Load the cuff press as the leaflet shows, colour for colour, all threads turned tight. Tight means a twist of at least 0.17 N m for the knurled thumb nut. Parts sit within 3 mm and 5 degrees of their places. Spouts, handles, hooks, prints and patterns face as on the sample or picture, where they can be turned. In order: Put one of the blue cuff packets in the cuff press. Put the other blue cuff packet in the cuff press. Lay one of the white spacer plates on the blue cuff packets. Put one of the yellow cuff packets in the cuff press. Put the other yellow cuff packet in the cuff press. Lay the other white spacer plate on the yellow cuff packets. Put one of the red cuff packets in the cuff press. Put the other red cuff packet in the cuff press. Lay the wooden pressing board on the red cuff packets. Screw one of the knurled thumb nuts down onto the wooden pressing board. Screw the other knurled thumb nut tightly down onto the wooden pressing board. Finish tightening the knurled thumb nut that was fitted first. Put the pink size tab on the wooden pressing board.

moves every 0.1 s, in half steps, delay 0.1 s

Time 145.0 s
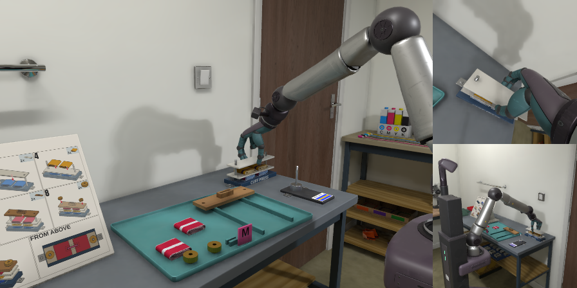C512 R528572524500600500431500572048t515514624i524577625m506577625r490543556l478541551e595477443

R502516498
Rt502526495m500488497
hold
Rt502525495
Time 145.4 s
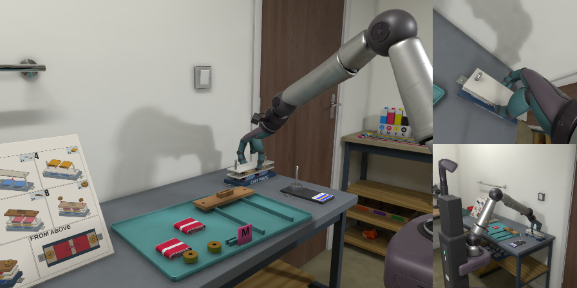C512 R528574524500600500431500572048t515514624i524577625m507577625r490543556l478541551e595478444

Rm499489497
Rt501520497i499490499m499491498
Rt500508499i500496499m500496499
Rt500499500i500501500m501501500
Rt500497500i500503500m501503500
Rt500496500i500505500m500505500
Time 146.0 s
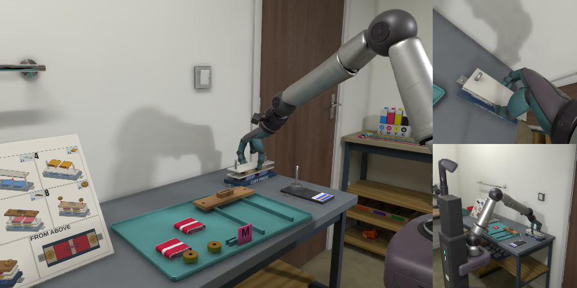C512 R528574524500600500431500572051t515512624i524578625m507579625r490543556l478541551e595478444

hold
Rr500499501l500499501
Rt501500500r500499502l501498503
Rt500501500r500498506l500498505
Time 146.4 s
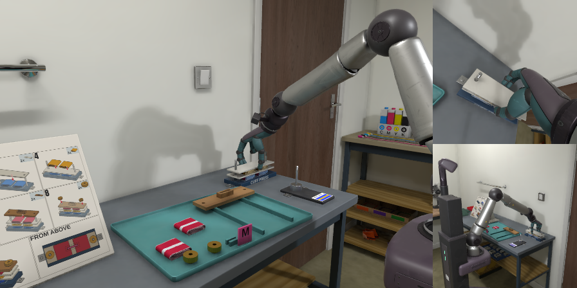C512 R528574524500600500431500572059t515509624i524583625m507583625r490543556l478541552e595478444

Rr500499504
Rr500499507
Rr500499505l501500502
R500496498r500498503
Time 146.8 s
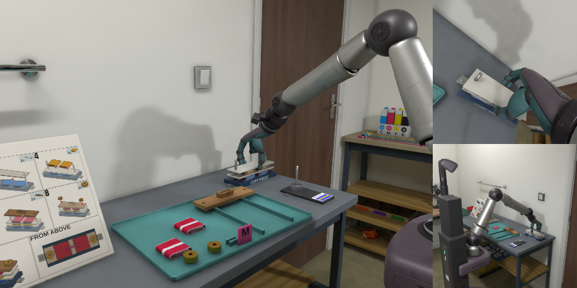C512 R528574524500600500431500572058t515510624i524583625m507583625r490541563l478539556e595478444

R498482496r500500502l501500502
R497464490r500500501l500500502
R486444469
R474434446
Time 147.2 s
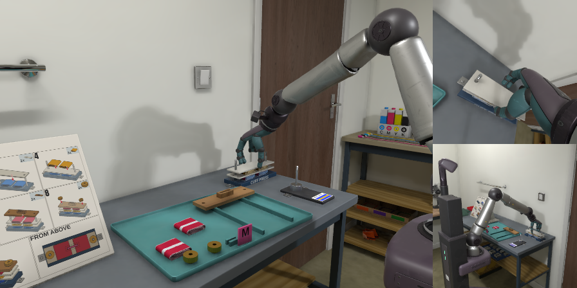C512 R527570523500600500431500572058t515510624i524583625m507583625r490540566l479539559e595476441

R461436421l500500501
R452446406
R449460396
R447468392
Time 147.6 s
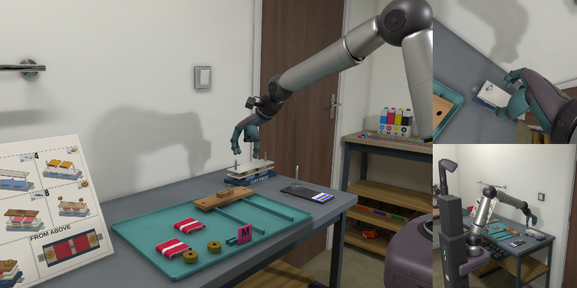C512 R520560509500600500431500572058t515510624i524583625m507583625r490540566l479539560e595472429

R448474390
R446480388
R448488388
R450496386
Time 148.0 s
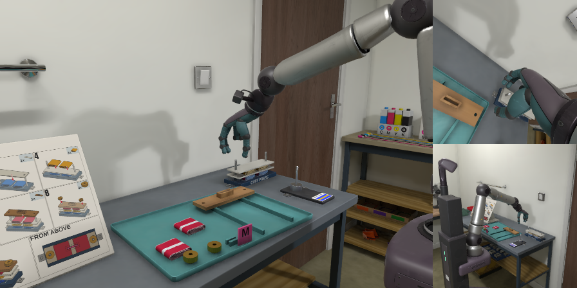C512 R510555489500600500431500572058t515510624i524583625m507583625r490540566l479539560e596470419

R452502386
R452508384
R452514386500502500500
R452516386
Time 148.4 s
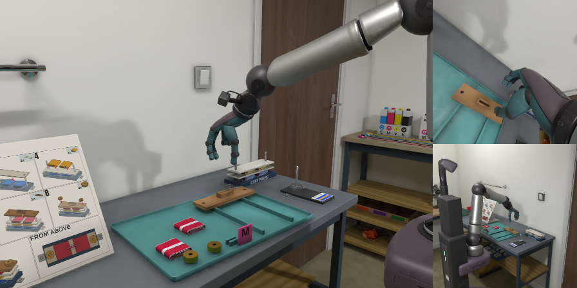C512 R501556469500600501431500572058t515510624i524583625m507583625r490540566l479539560e594470412

R452518388e473508460
R452520388
R454528389
R455538393
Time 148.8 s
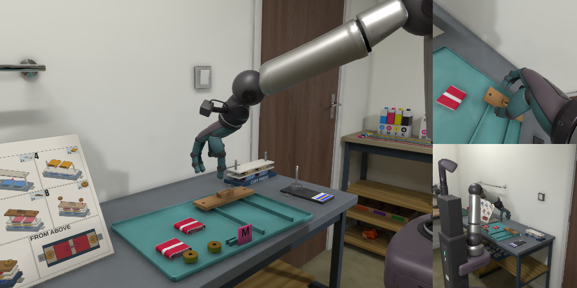C512 R492560449500600501432500573058t515510624i524583625m507583625r490540566l479539560e589471405

R461550405
R468560418
R478560442
R488552467
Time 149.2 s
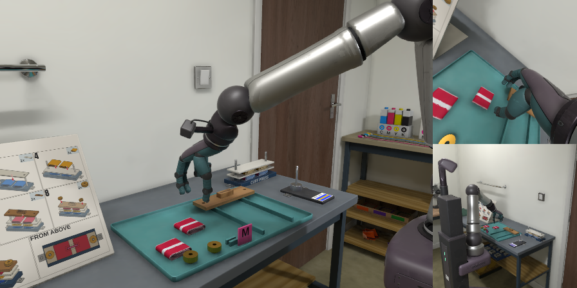C512 R485569432500600501432500573058t515510624i524583625m507583625r490540566l479539560e581475399

R497532488
R500514496
hold
hold
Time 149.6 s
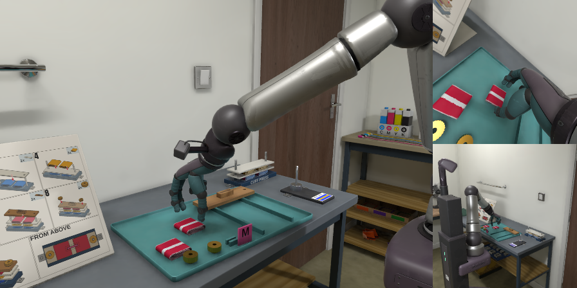C512 R484575429500600501432500573058t515510624i524583625m507583625r490540566l479539560e579477397

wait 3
R500508502
R498520504
R498532506500502500500
R500538504
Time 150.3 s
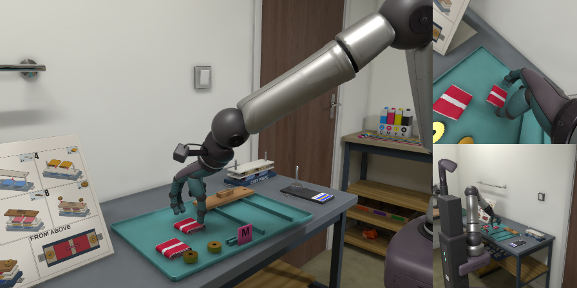C512 R483578430500600500432500573058t515510624i524583625m507583625r490540566l479539560e577478397

R502532502
R502522500
R502510500
hold
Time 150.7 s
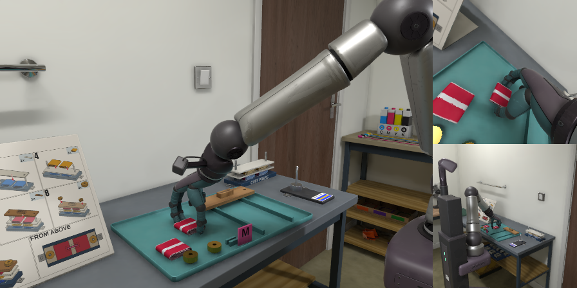C512 R483583430500600500432500574058t515510624i524583625m507583625r490540566l479539560e574479396

R502500500
Rt500501500
hold
Rt500506500i499495500m500495500
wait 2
Rt500504500i500499500m500499500r500500499l500500499
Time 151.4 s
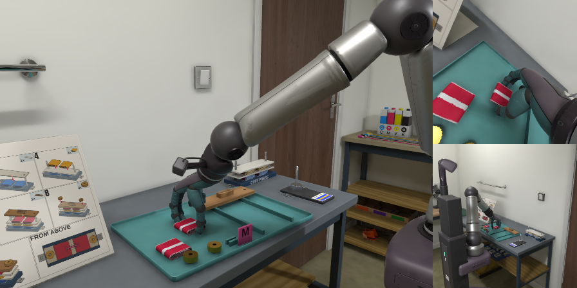C512 R483583430500600500432500573052t515512624i523580625m506579625r490540566l479539560e574479396

Rt500506500i500498500r500500497l501500497
Rt500507500m500499500
Ri500497500m500498500r500500497
Rr500500497l500500498
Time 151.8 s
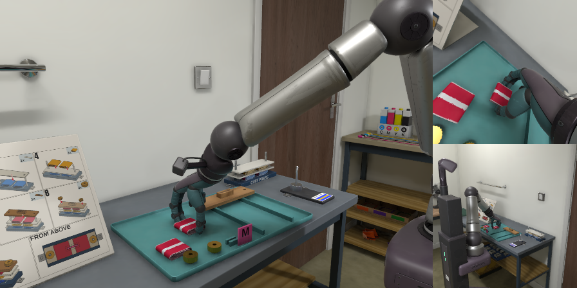C512 R483583430500600500432500573050t515514625i524579625m506579625r490540563l479539557e574479396

Rt500506500i500497500m500497500l500500498
Rt500506500i500497500m500497500r500501498
Rt500504500i500498500m500498500l500501499
Rt500502500
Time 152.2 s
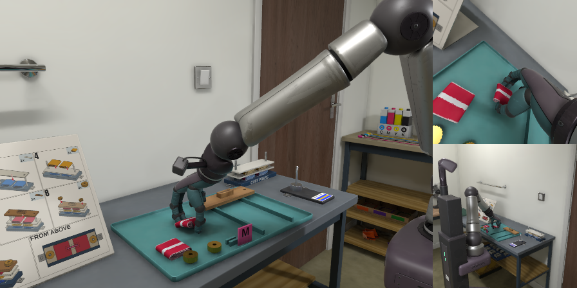C512 R483583430500600500432500573043t515518625i524576625m506576625r491541561l479539555e574479396

Rt500501499i500501500m500501500l500501500
R502498502r499500502l500500502
R502496502t500500499r500500504l500499503
R502492500t500499500r500499505l500499504
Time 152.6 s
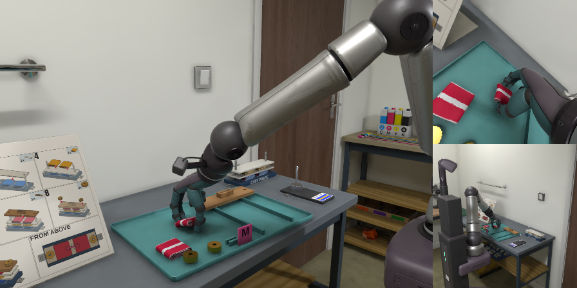C512 R483583430500600500432500573043t515518624i524576625m506577625r490541562l479540556e574479396

R502488500r500499503
R502484500r500500502
R502484500
R502488500
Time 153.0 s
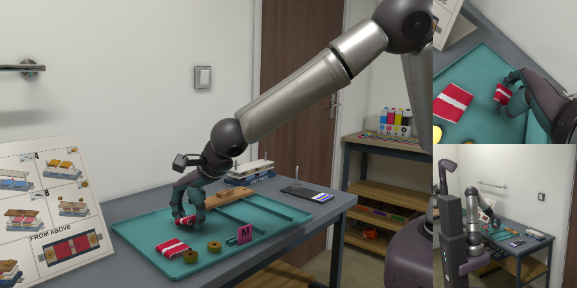C512 R483581430500600500432500573045t515517624i524577625m506577625r490540566l478539559e575479396

hold
hold
hold
R504490500
R506478504
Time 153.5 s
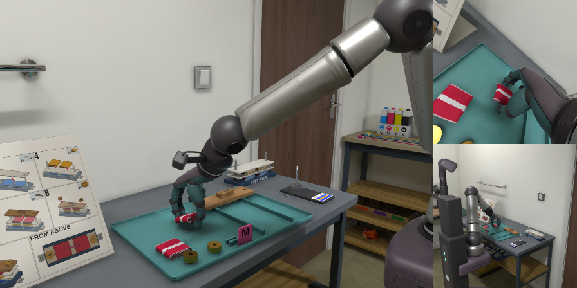C512 R483580430500600500432500573045t515517624i524577625m506577625r490540566l478539559e576478397

R509464513
R514456525
R523450542
R534450561
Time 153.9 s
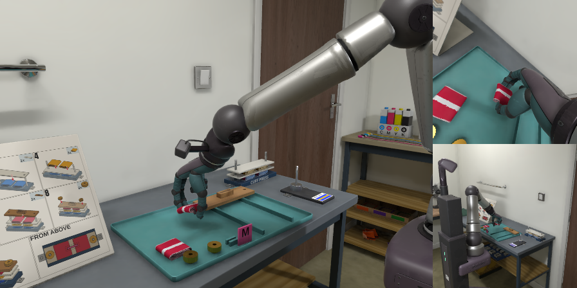C512 R485573434500600501432500573045t515517624i524577625m506577625r490540566l478539559e580476399

R543452579
R548458590
R551462596
R553466598
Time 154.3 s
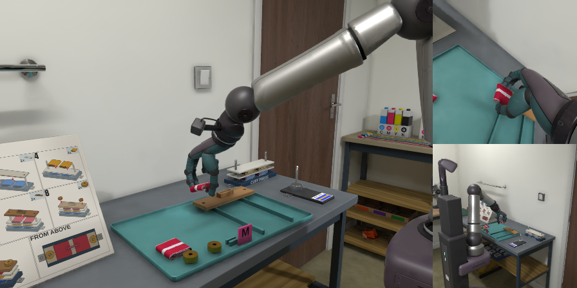C512 R493565449500600500432500573045t515517624i524577625m506577625r490540566l478539559e588472406

R553466600
R553468600
R555472600500498500500
R555476600
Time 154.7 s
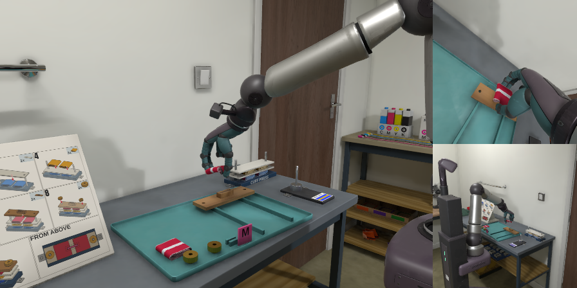C512 R502560467500600500432500573045t515517624i524577625m506577625r490540566l478539559e594470412

R557480602
R555484602
R555490604500498502500
R555496604
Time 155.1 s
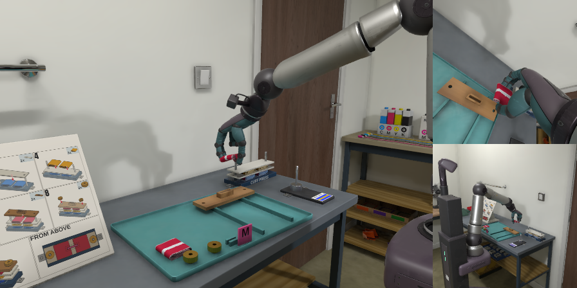C512 R511557485500600500431500573045t515517624i524577625m506577625r490540566l478539559e597469418

R557500604
R557504602
R557504602
R555510602
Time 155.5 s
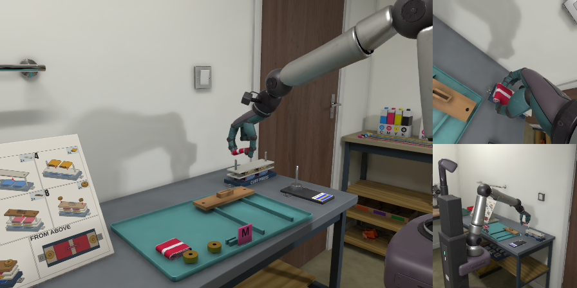C512 R521558504500600500431500572045t515517624i524577625m506577625r490540566l478539559e598471427

R555514602
R553522600
R548532588
R541540573
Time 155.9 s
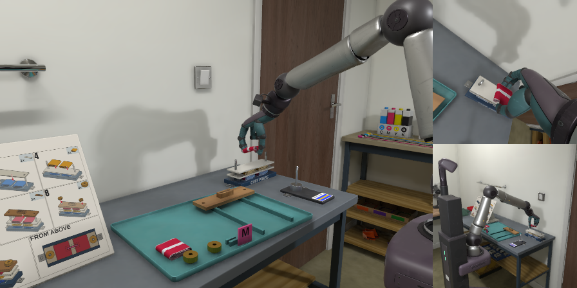C512 R530562522500600500431500572045t515517624i524577625m506577625r490540566l478539559e598474438

R529544550
R520542533
R509534515
R506524506
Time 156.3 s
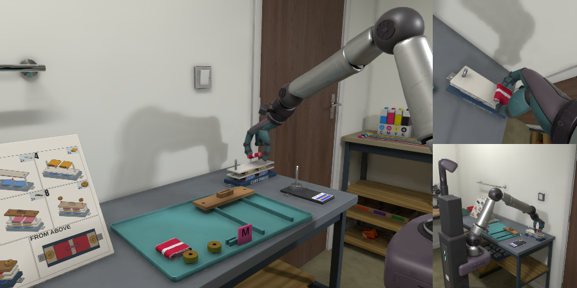C512 R534569529500600500431500572045t515517624i524577625m506577625r490540566l478539559e598477445

R504514500
hold
hold
hold
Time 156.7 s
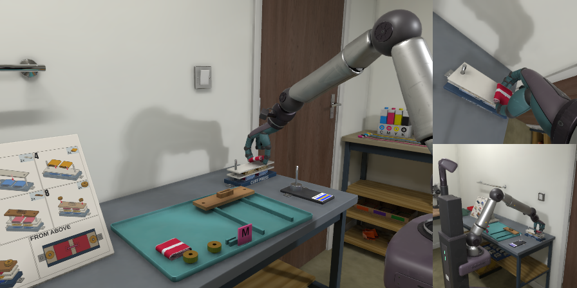C512 R534571529500600500431500572045t515517624i524577625m506577625r490540566l478539559e598478446

R500498500
Rt500494500i500506500m500506500
Rt500493500i500507500m500507500
hold
hold
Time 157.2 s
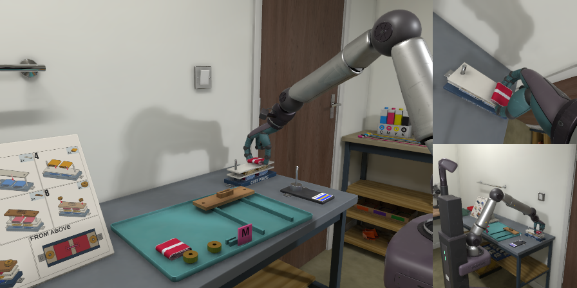C512 R534571529500600500431500572057t515511624i524583625m506583625r490540566l478539559e598478446

hold
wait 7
R499480492t500501500
R493462481
R479446454
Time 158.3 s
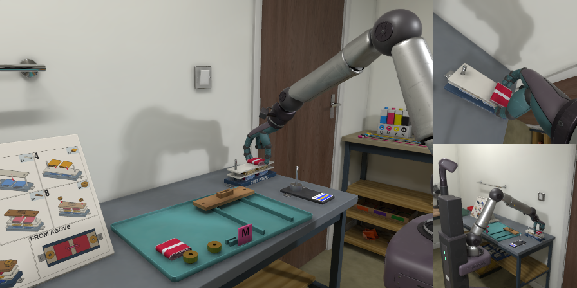C512 R534569528499600500431500572058t515511624i524583625m506583625r490540566l478539559e598477444

R467448428
R455454403
R450464390
R446474384
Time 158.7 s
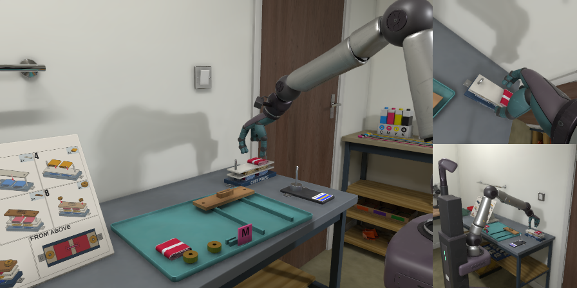C512 R526560513499600500431499572057t515511624i524583625m506583625r490540566l478539559e598472432

R444480384
R444484382
R444486382
R446490382
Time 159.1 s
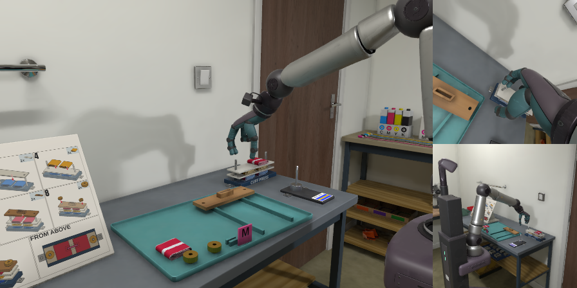C512 R516557492499600500431499572057t515511624i524583625m506583625r490540566l478539559e598469421

R446492382
R446492382500502500500
R446494380
R448498380
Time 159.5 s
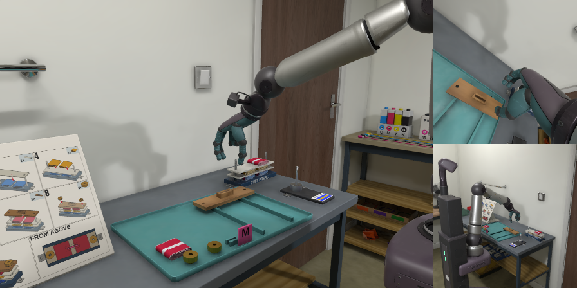C512 R506556471500600501431499573057t515511624i524583625m506583625r490540566l478539559e598469413

R448502380
R448506380498502500500
R448508380
R448508380
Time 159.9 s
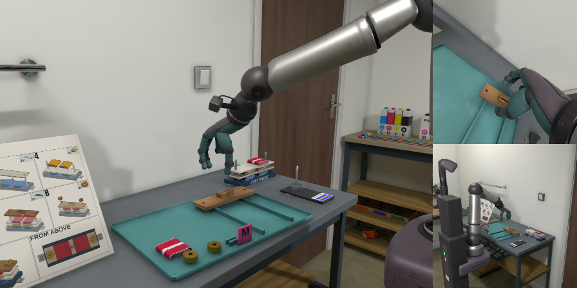C512 R496557450500600500432500573057t515511624i524583625m506583625r490540566l478539559e595469408

R450508380
R450512380500502500500
R450516382
R450526384
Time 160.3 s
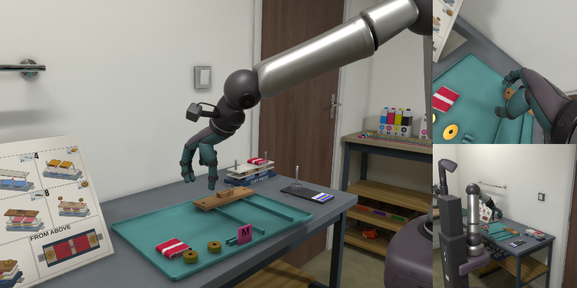C512 R487560428500600500433500574057t515511624i524583625m506583625r490540566l478539559e589472402

R452538388
R457552399
R464560415
R476560440
